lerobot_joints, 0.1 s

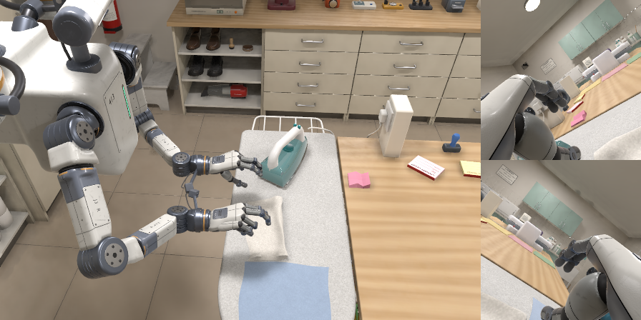R joints 25 44 -80 104 -63 -63 113, 469 -115 999, 76 6 -64, 64 6 76, 57, tips 15 11 124, 24 82 125, 6 83 125, -10 40 66, -21 39 60. L joints -8 18 -44 105 -80 -52 91, 436 76 1000, 75 7 -65, -65 -6 -76, 56, tips 15 -11 125, 24 -82 126, 6 -82 125, -10 -40 66, -21 -39 59. Torso joints 743. Camera 507 -838 1875, -9 75 -66, 100 10 -2
{"right_j1.pos": 25.1, "right_j2.pos": 44.1, "right_j3.pos": -79.6, "right_j4.pos": 103.9, "right_j5.pos": -63.0, "right_j6.pos": -63.1, "right_j7.pos": 112.6, "right_grip.pos": 59, "right_thumb_x.pos": 15.0, "right_thumb_y.pos": 10.8, "right_thumb_z.pos": 124.2, "right_index_x.pos": 24.1, "right_index_y.pos": 82.1, "right_index_z.pos": 125.0, "right_middle_x.pos": 6.4, "right_middle_y.pos": 82.6, "right_middle_z.pos": 125.2, "right_ring_x.pos": -10.0, "right_ring_y.pos": 40.1, "right_ring_z.pos": 65.9, "right_little_x.pos": -21.1, "right_little_y.pos": 38.9, "right_little_z.pos": 59.6, "left_j1.pos": -7.7, "left_j2.pos": 17.9, "left_j3.pos": -44.3, "left_j4.pos": 104.9, "left_j5.pos": -80.4, "left_j6.pos": -51.8, "left_j7.pos": 91.0, "left_grip.pos": 59, "left_thumb_x.pos": 14.7, "left_thumb_y.pos": -10.8, "left_thumb_z.pos": 124.6, "left_index_x.pos": 23.5, "left_index_y.pos": -82.0, "left_index_z.pos": 125.6, "left_middle_x.pos": 6.4, "left_middle_y.pos": -82.3, "left_middle_z.pos": 125.4, "left_ring_x.pos": -10.1, "left_ring_y.pos": -39.9, "left_ring_z.pos": 66.1, "left_little_x.pos": -21.0, "left_little_y.pos": -39.2, "left_little_z.pos": 59.2, "t1.pos": 743.3}

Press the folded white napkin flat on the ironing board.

{"right_j1.pos": 20.8, "right_j2.pos": 47.5, "right_j3.pos": -81.4, "right_j4.pos": 111.9, "right_j5.pos": -70.2, "right_j6.pos": -70.0, "right_j7.pos": 111.9, "right_grip.pos": 59, "right_thumb_x.pos": 14.9, "right_thumb_y.pos": 10.6, "right_thumb_z.pos": 124.2, "right_index_x.pos": 24.0, "right_index_y.pos": 82.2, "right_index_z.pos": 125.0, "right_middle_x.pos": 6.4, "right_middle_y.pos": 82.6, "right_middle_z.pos": 125.2, "right_ring_x.pos": -10.0, "right_ring_y.pos": 40.0, "right_ring_z.pos": 65.2, "right_little_x.pos": -20.8, "right_little_y.pos": 39.0, "right_little_z.pos": 59.1, "left_j1.pos": -13.8, "left_j2.pos": 20.9, "left_j3.pos": -47.1, "left_j4.pos": 112.2, "left_j5.pos": -88.4, "left_j6.pos": -56.0, "left_j7.pos": 93.0, "left_grip.pos": 59, "left_thumb_x.pos": 14.5, "left_thumb_y.pos": -11.1, "left_thumb_z.pos": 124.6, "left_index_x.pos": 23.5, "left_index_y.pos": -82.1, "left_index_z.pos": 125.6, "left_middle_x.pos": 6.3, "left_middle_y.pos": -82.3, "left_middle_z.pos": 125.3, "left_ring_x.pos": -10.1, "left_ring_y.pos": -39.8, "left_ring_z.pos": 66.1, "left_little_x.pos": -20.7, "left_little_y.pos": -39.2, "left_little_z.pos": 59.3, "t1.pos": 743.4}
